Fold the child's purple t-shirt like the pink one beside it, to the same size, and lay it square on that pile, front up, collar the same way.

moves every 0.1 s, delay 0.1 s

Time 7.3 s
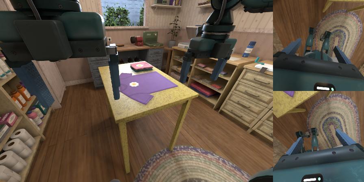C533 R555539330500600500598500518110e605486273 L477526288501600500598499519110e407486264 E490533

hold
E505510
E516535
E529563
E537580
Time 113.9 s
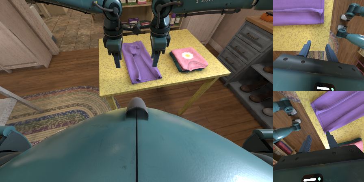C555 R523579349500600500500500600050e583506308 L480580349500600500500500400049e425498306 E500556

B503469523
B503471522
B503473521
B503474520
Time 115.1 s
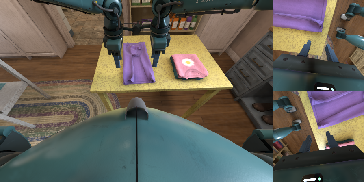C555 R523579349500600500500500600050e583506308 L480580349500600500500500400049e425498306 E500556

B501493505
B500496503
hold
hold
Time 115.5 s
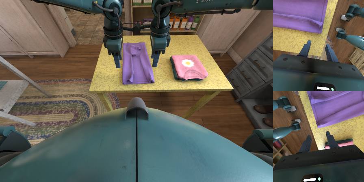C555 R523579349500600500500500600050e583506308 L480580349500600500500500400049e425498306 E500556

hold
L500500500
hold
hold
R502511505500499500505 L501511504500499500505
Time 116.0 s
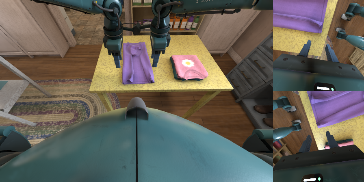C555 R523579349500600500500500600050e583506308 L480580349500600500500500400049e425498306 E500556

R504521509 L503522508500498500500
R504525511500499500500 L503526509
R503524510500498500500 L503524508501499500500
R503523508 L502522506
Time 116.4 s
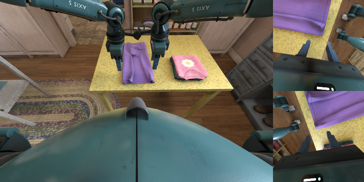C555 R524585351500600500499500600055e582510310 L481586351500600499502499400054e427502309 E500556

R503522507500499500500 L502521506500499499500
R502521506 L502520505500498500500
R501520505500499500500 L502520503
R500520503 L502518502
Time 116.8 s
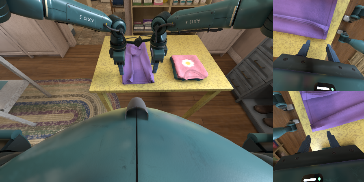C555 R525597355500600500497500600055e581516312 L482597354500600500504500400054e430508312 E500556

R499520503501499501500 L501518502500499499500
R499519502 L501518502
R500518501500499500500 L501516501500499500500
R500516501 L501514500
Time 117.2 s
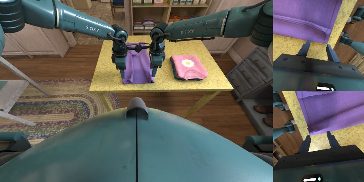C555 R525606356500600500495500600055e579522313 L482605355500600500505500400054e432513313 E500556

R500514501 L501512500
R499511501 L502510500
R498510500 L502509500
R498508500 L501508501
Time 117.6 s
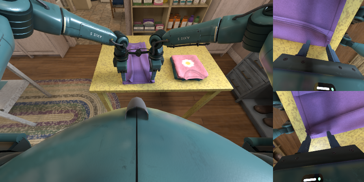C555 R525612357500600500494500600055e578525314 L483611355500600500506500400054e434517314 E500556

R498507500 L501508500
R497506500 L502507500
R497506500 L502505500
R496504500 L502503500e498507501
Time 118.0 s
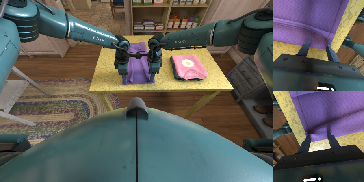C555 R524615357500600500494500600055e576527315 L484614355500600500506500400054e435519315 E500556

R496503500 L502503500e495508500
hold
hold
hold
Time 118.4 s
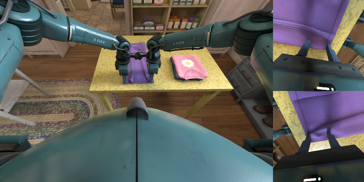C555 R523616357500600500494500600055e575528315 L484615355500600500506500400054e434522315 E500556

R499502500499500500500 L500502500
R499503500 L500503500
R500503500499500500500
hold
R500503500
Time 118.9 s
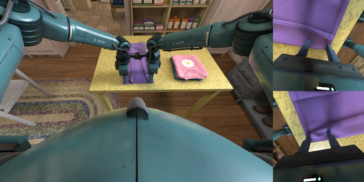C555 R522617357500600498494502600055e575529315 L484615355500600500506500400054e434522316 E500556

hold
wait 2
R500503500500500500496 L500503500500500500497
L500503500500500500497
hold
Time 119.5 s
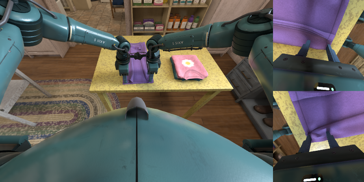C555 R522617357500600498494502600051e575529315 L484615356500600500506500400052e434522316 E500556

L500503500500500500497
hold
hold
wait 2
R501503500500500500496 L500503500500500500497
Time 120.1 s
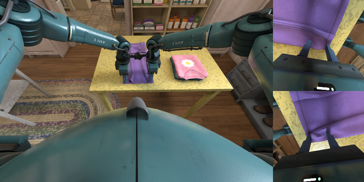C555 R522617357500600498494502600051e575529315 L484615356500600500506500400049e434522316 E500556

hold
hold
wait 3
R501503500500500500496 L500503500500500500497
hold
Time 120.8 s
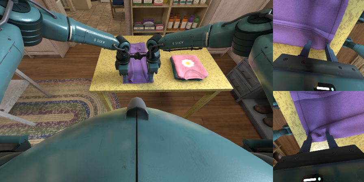C555 R522617357500600498494502600047e575529315 L484615356500600500506500400046e434522316 E500556

R501503500500500499497
L499503499500500500497
hold
hold
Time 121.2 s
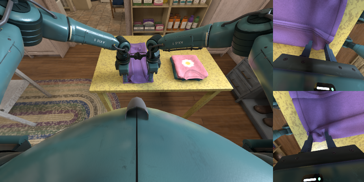C555 R522617357500600498494502600041e575529315 L485615356500600500506500400041e434522316 E500556

hold
hold
R501503500500500500497 L499503500499500501497
R501503500500500500508 L499503500499500501496
L500503500500500500500
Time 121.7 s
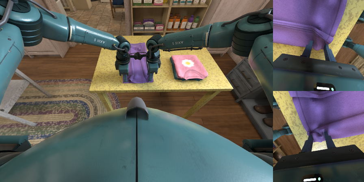C555 R522617357500600498494502600039e575529315 L484615355500600500506500400038e434522316 E500556

hold
hold
hold
R501503500500500500496 L500503500500500500497
hold
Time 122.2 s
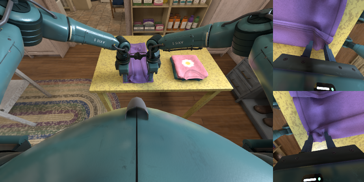C555 R522617357500600498494502600039e575529315 L484615356500600500506500400037e434522316 E500556

hold
hold
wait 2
R501503501500500499496 L499503500500500500497
hold
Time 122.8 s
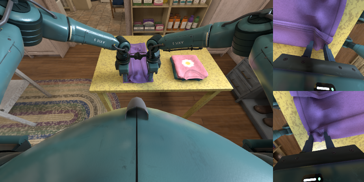C555 R522617357500600498494502600035e575529315 L484615356500600500506500400034e434522316 E500556

R501503500500500500497
L500503500500500501497
hold
hold
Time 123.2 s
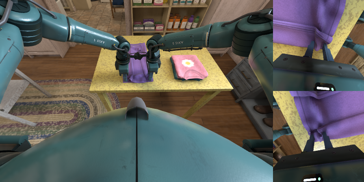C555 R522617357500600498494502600029e575529315 L484615356500600501506500400029e434522316 E500556

hold
hold
R501503500500500500497 L499503500499500500497
hold
hold
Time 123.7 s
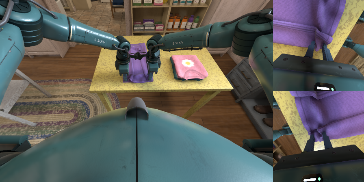C555 R522617357499600498494502600027e575529315 L484615356500600500506500400026e434522316 E500556

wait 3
R501503500500500499496 L500503499500500500497
hold
L499503500500500500497
hold
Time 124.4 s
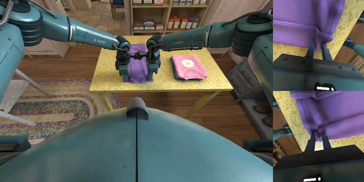C555 R522617357500600498494502600023e575529315 L485615356500600500506500400021e434522316 E500556

hold
hold
R501503500500500500496 L499503500500500500497
hold
hold
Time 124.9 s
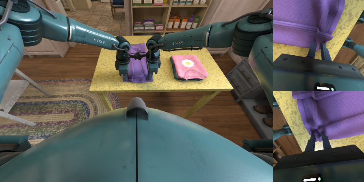C555 R522617357500600498494502600020e575529315 L484615356501600500506500400019e434522316 E500556

hold
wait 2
R501503501500501500495 L499503500500500501496
hold
R501504500500500499500
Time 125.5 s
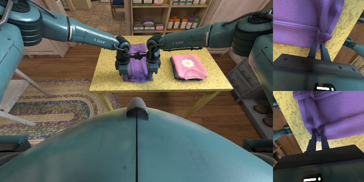C555 R522617357499600498494502600016e575529315 L484615356500600501506501400015e434522316 E500556

hold
R501503500
hold
R501503500500500500492 L500503500499500500492
R501503500500500500492 L500503500499500500492
